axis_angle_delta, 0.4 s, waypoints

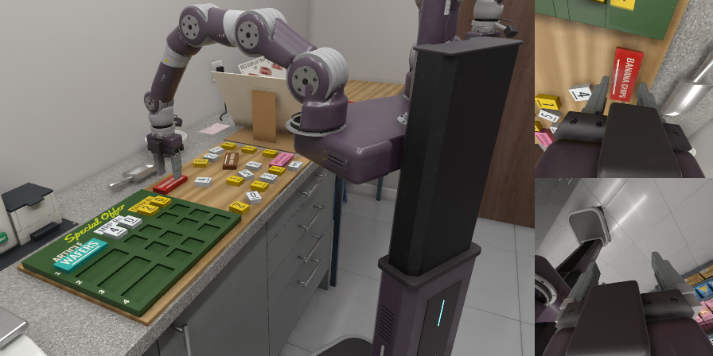R 96 -431 1223, 0 0 -100, 0 -100 0, 94. L 494 396 968, 0 -1 -100, 86 51 0, 52. Base. Camera -610 729 1493, 76 -47 -44, -53 -85 -2

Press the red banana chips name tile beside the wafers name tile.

right position: 0.0 0.0 0.0
left position: -0.1 0.2 -2.6; rotation: 0.53 0.14 0.84 0.5
base: 0.1 0.0 0.0
